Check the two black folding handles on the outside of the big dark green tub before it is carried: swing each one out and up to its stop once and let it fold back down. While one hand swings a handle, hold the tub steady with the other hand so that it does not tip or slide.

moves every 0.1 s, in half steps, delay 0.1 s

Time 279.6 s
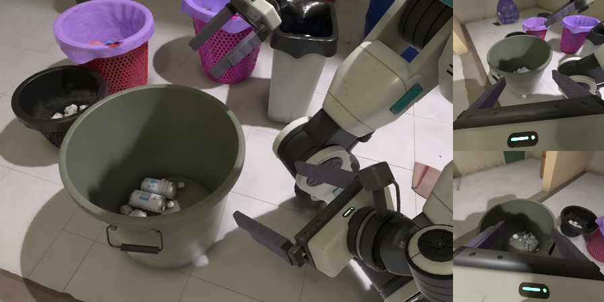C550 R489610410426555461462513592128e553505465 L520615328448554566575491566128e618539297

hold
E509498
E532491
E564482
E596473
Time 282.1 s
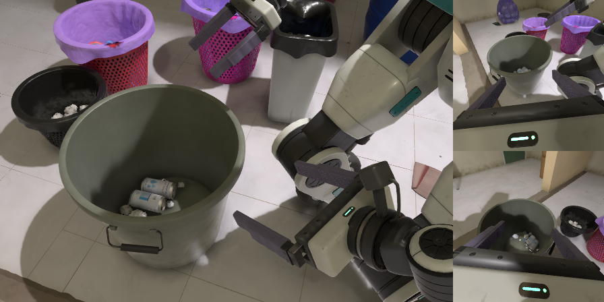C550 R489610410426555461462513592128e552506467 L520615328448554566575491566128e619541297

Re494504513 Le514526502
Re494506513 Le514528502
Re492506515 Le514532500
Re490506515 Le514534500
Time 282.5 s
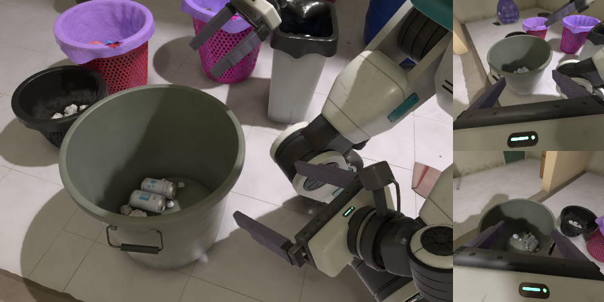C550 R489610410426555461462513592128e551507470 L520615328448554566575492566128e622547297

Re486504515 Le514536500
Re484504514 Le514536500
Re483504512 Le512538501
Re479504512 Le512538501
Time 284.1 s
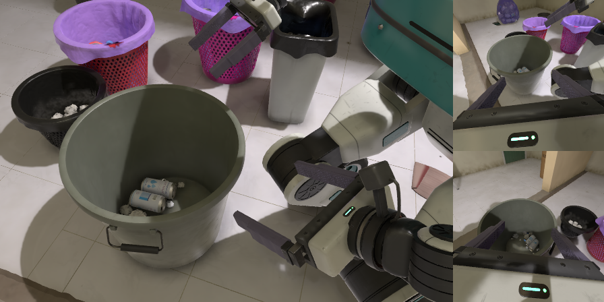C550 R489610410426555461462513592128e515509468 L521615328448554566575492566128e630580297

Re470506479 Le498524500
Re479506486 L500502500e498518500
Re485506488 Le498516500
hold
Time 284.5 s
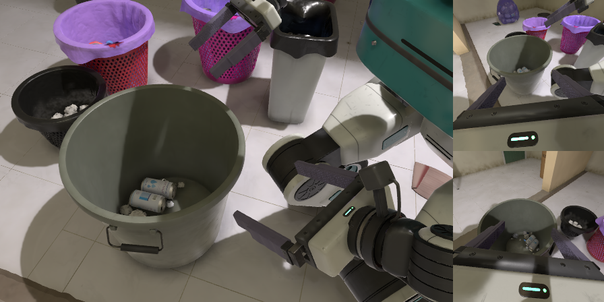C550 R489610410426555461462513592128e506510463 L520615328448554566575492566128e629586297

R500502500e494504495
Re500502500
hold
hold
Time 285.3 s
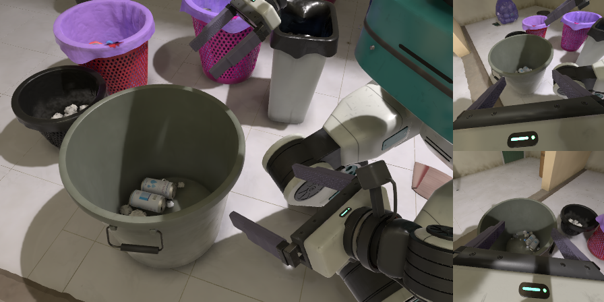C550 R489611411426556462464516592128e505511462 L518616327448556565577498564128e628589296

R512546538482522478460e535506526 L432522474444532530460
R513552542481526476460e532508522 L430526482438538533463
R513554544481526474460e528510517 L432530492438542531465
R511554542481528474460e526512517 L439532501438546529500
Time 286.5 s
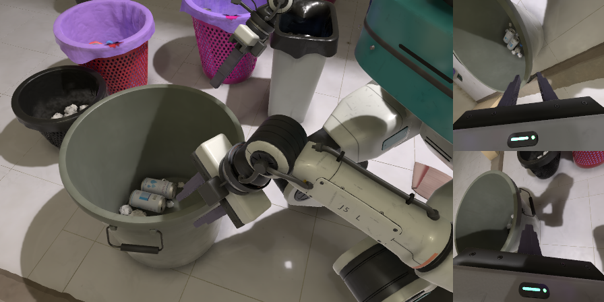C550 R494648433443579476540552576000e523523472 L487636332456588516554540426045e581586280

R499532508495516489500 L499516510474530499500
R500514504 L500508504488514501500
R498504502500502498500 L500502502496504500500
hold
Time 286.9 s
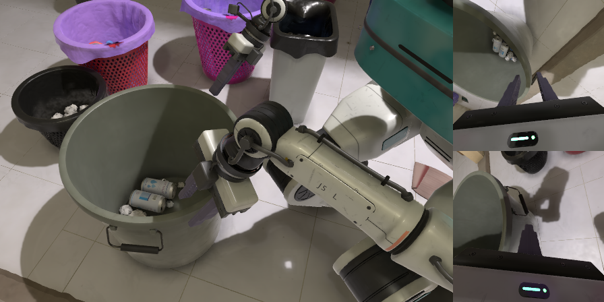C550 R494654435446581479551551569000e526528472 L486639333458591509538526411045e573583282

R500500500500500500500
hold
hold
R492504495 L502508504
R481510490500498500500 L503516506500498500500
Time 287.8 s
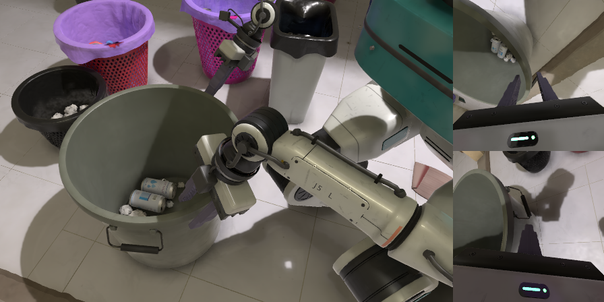C550 R488658432446582478549551570000e529533472 L485645335459591507541525412045e573583285

R475536489 L486528500
R481530492 L488524501500500500460
R487522494 L492518501500500500460
R492514497 L496510502500500502460
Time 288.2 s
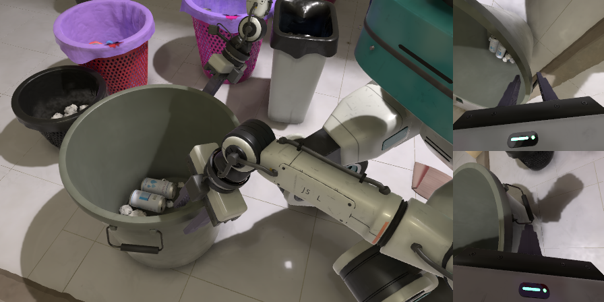C550 R482666429447582478548551571000e532542470 L482651335459591507542526413045e571583288

L498504502
L500502500500500500460
hold
R500500500
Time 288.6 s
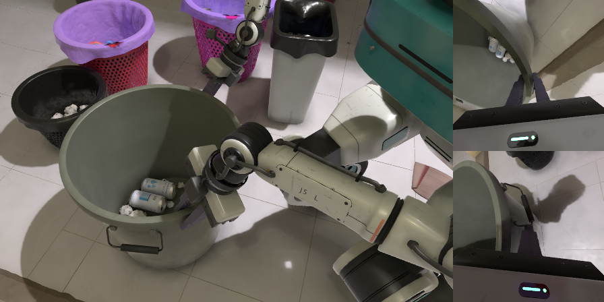C550 R481668429447582478548551571000e533544470 L482652336459591507542526413024e571583289

hold
hold
R502498504500502500500
R505494509
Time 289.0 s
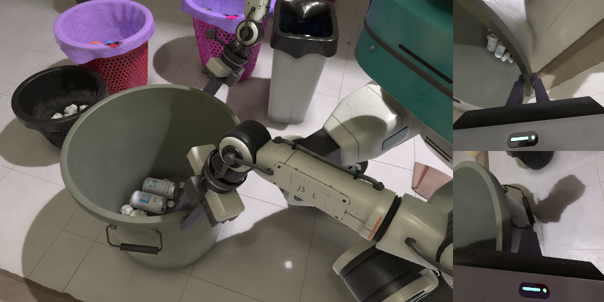C550 R481668429447582478548551571000e533544470 L482652335459591506543525413023e571583289

R510492515500502500500
R512492521
R509486529
R504478533
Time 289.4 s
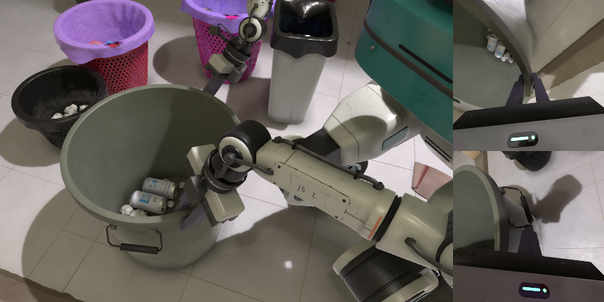C550 R483666432446582478549551570000e533541471 L482652335459591506543525413023e571583289

R503468527
R500462520
R501460512
R499458506
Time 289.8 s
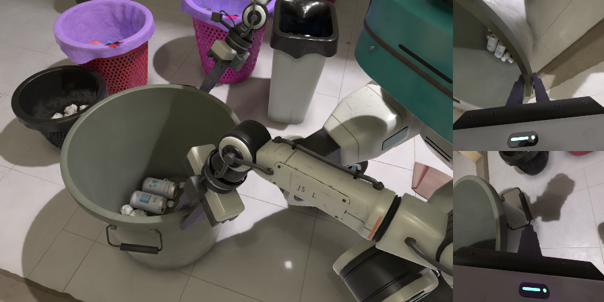C550 R484660438446582478550551570000e529533472 L482652335459591506543525413023e571583289

R498464498
R496472496
R498480496
R498488496
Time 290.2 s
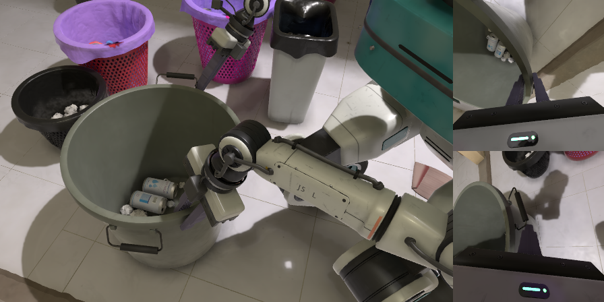C550 R484652438447582478550551570000e523524472 L482652335459591506543525413023e571583289

hold
hold
R498496498
hold
R500498500
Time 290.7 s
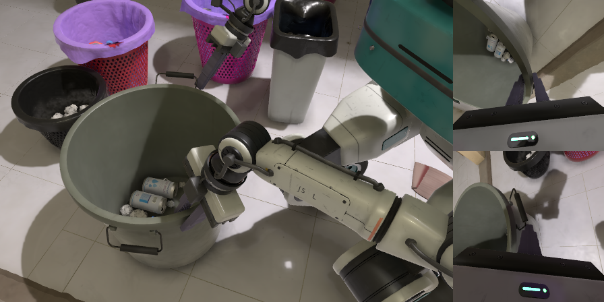C550 R484651437447582479550551570000e522523471 L482652335460591506544525413023e571583289

R500506502
R501516506
R502532504
R502546502
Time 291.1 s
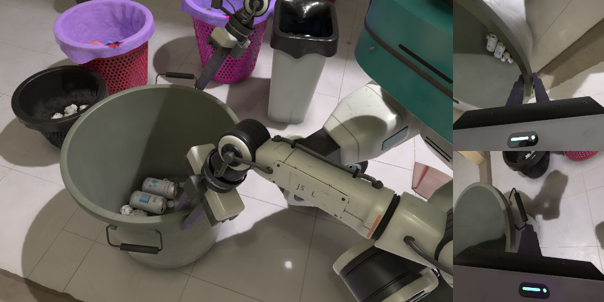C550 R484653438446582478549551570000e523525472 L482652335460591505544524413023e570582289

R499548490
R499544476
R502532468
R506516468 L500502502504504502522
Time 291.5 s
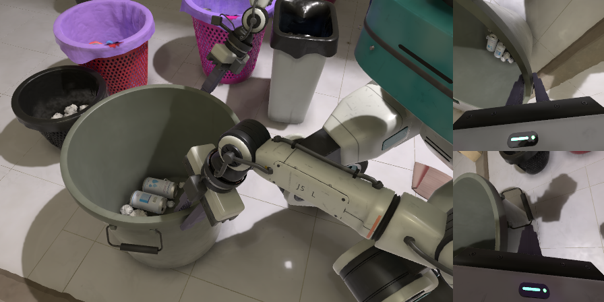C550 R484663435446581478549551570000e531536472 L482652335460591505543524413023e570582289

R519488490
R533458514502500498520
R543436529512502497500
R547424529523504496540
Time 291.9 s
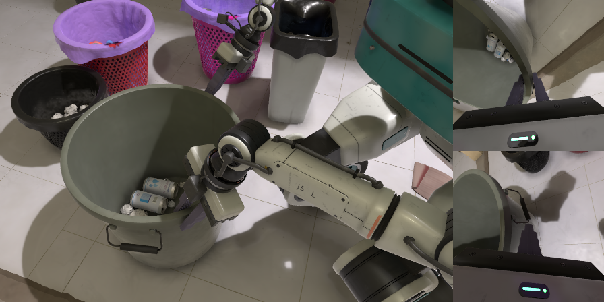C550 R489658434446582480550550571000e530534472 L482653335460591506543524413031e570582289

R538420506531506495540
R525428475539506494540 L498496500
R514452447541506493524 L500492500
R506476428537504490500e554596504 L502486498
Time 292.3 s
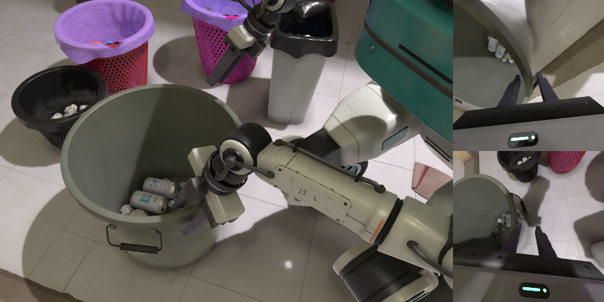C550 R496642433449586504554529579041e520520471 L482652335459591507542526413045e571583288

R502490432529504491500e553614494 L504470496
R500496448521502492500e536598482 L505450492500500500482e500498478
R499498472 L492438481502500502500e493494469
R499500490504500500500 L476436467506500503460
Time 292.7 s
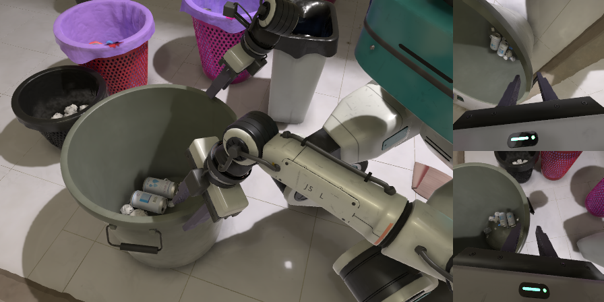C550 R496640420455587522558509581041e530541470 L482644334458591508542527413045e572583286

L476454447510502503460
L488476428511502505480
L515500423511502507500
L540516432513502508500
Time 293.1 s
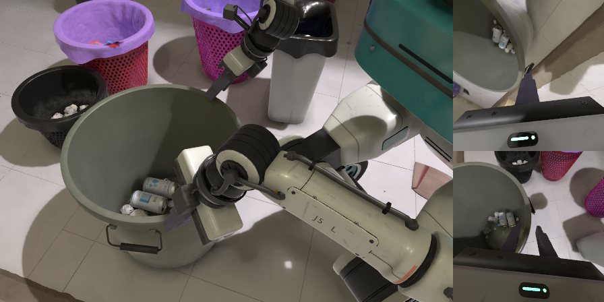C550 R496640419455586523558509581041e531544469 L479635321455588515540534415000e573581275

L546540449513502506500
L534562468511502505500
L520562484509502505500
L509548495506502503500
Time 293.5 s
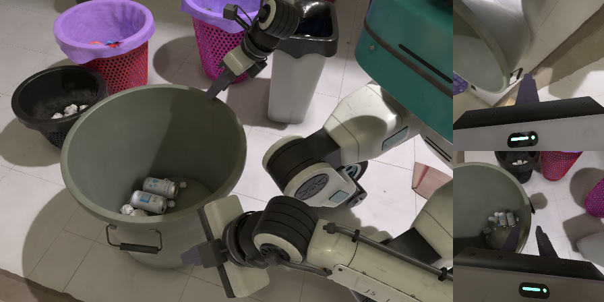C550 R496640419455586523558509581041e531544469 L487645311452584523536544418000e587584265

L500526498
L500508502502500500500
hold
L500500500
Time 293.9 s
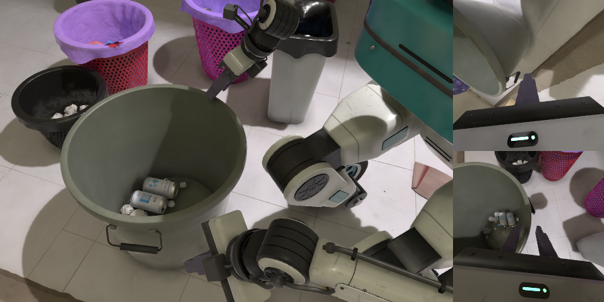C550 R496640419455586523558509581041e531544469 L488650311451583526535546419000e589584265

hold
R496504502 L495502508
R494510503 L490506519
R489518505 L480514534e473500523
R485526506 L473522545
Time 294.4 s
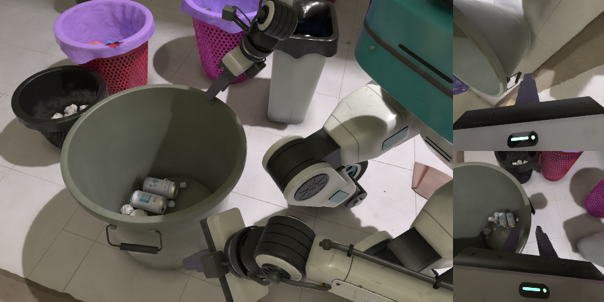C550 R495641420455586523558509581041e531544469 L486651313451583526535546419000e588584266

R483528506 L468526549
R485528506 L466528549500502500500
R487526507 L467534543
R489524507 L468540533
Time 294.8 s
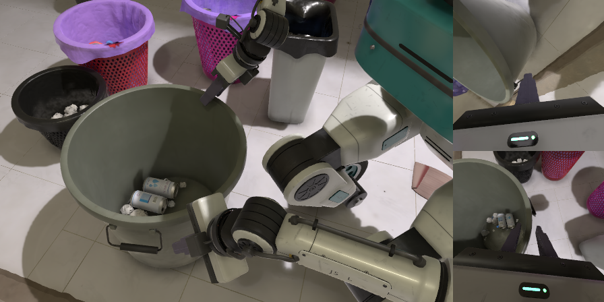C550 R492647421455586523558509581041e532547468 L480656323451583526535546418000e580584275

R489520507 L473540521
R489518505500502500460 L478536514
R492514503 L483526508
R496510502 L489516507
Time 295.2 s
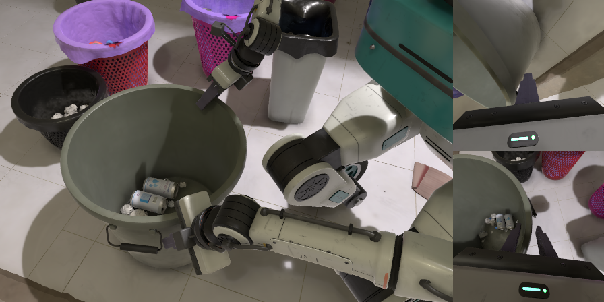C550 R490651422455586523558509581041e532550466 L474665329451583526535546418000e571582284

L496508504
hold
hold
R500500502
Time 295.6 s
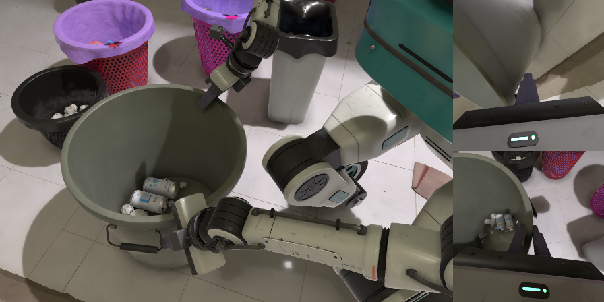C550 R489653422454586523558509581022e532550466 L472667330451583526535546418000e569581286

R500500502500502498500
R500500502500504498500
hold
hold
L498498496
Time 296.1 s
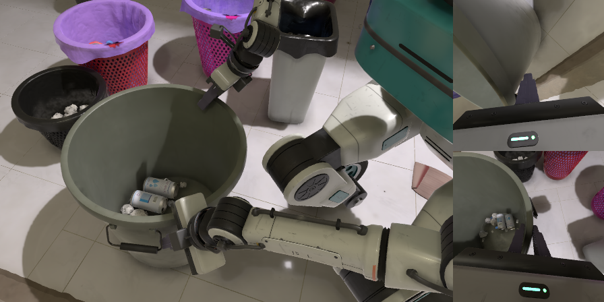C550 R489653422454586522557509582022e532550466 L472667330451583526535546418000e569581286

L499496490
L498494480
L499492472
L497484470
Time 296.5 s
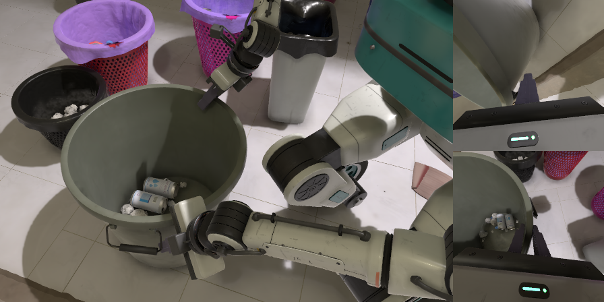C550 R489653422454586522557509582022e532550466 L472666326451583526535546418000e570581285

L497476470
L497470473
L498464480
L499460490
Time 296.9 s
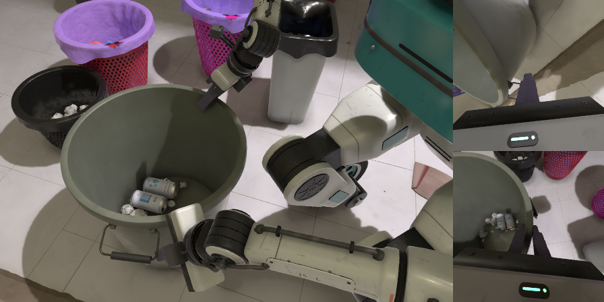C550 R489653422454586522557509582022e532550466 L472661320451583526535546418000e572582279

R500500504 L500462496
L500466502e502498486
L499474506e501498490
L499482508e500500496
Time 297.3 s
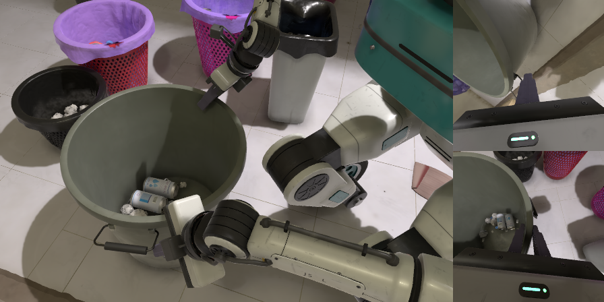C550 R489653422454586522557509582022e532550466 L472653320451583526535546418000e573581275

L501488506e500500498
hold
hold
hold
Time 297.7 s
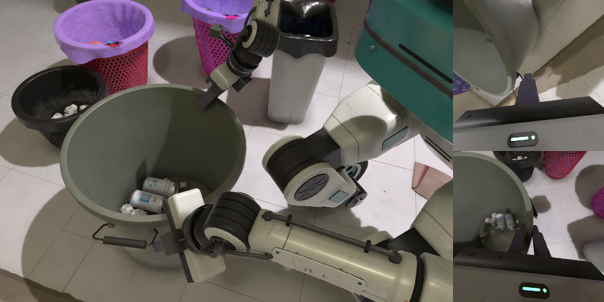C550 R489653422454586522557509582022e532550466 L472651320451583526535546418000e573581274

L498508498
L499518494
L501532494
L502544500
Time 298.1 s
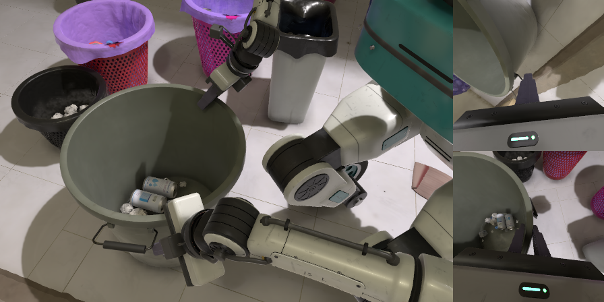C550 R489653423454586523557509581022e532550466 L472653320451583526535546418000e573581275

L503548512
L504544523
L507532531
R500500502500502498525 L511516531
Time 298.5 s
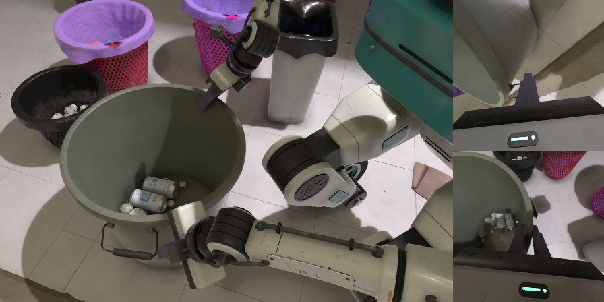C550 R489653423454586523557509581022e532550466 L472663323451583526534546418000e572582279

L519486510
L530458483500500500528
L540442462
L548434453500500500540e556502432
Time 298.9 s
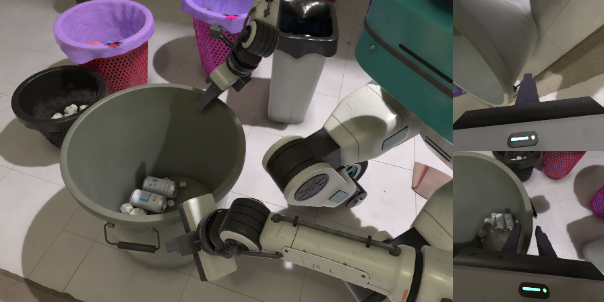C550 R489653423455586523558509581047e532550466 L477658323451583526534546418000e576584278

R502500498500502500500 L554432448500500500540e556496428
R502500498 L556436450500500500533
R504494498 L545450461
R507486495 L529466475
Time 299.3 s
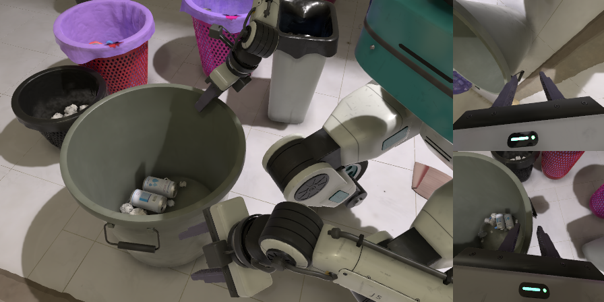C550 R489653423455586523558509581047e532550466 L489644312450583526534546418060e589584264

R515474494 L515484488
R523458493500500500504
R531444493
R535434496500500500514
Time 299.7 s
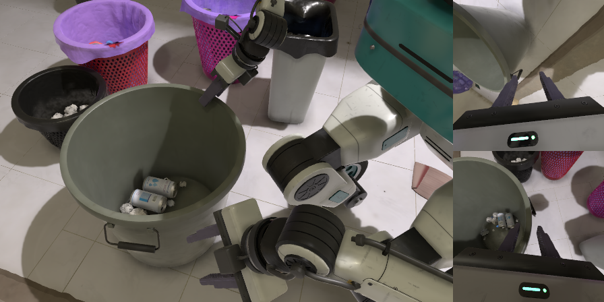C550 R493645421455586523558509581047e531547468 L492641310450583526535546418060e593583260

R540430500
R540432504
R530446505
R518464504
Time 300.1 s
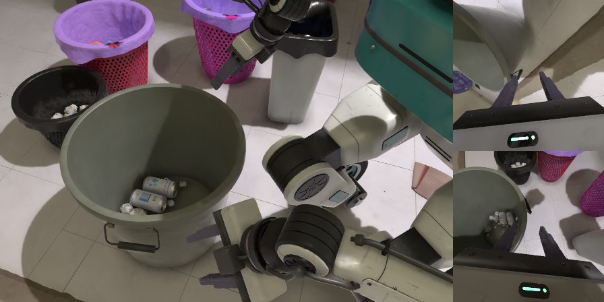C550 R502630421455586523558509581061e528536471 L492641310451583526534546418060e593583260

R508484503
R502496502
hold
hold
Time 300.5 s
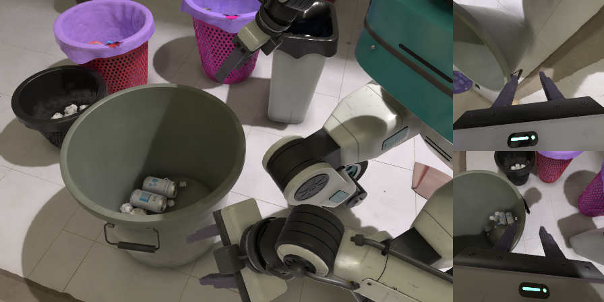C550 R503627422455586523558509581061e526531471 L492641310451583526534546418060e593583260

hold
hold
hold
hold
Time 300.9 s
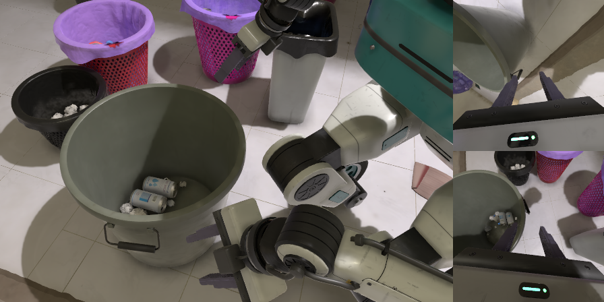C550 R503627422455586523558509581061e526532471 L492641310450583526534546418060e593583260

hold
hold
hold
hold
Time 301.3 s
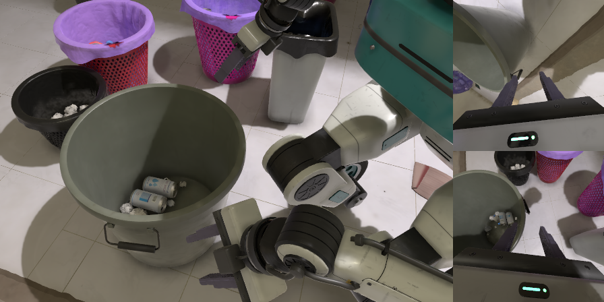C550 R503627422455586523558509581061e526532471 L492641310450583526534546418060e593583260

done
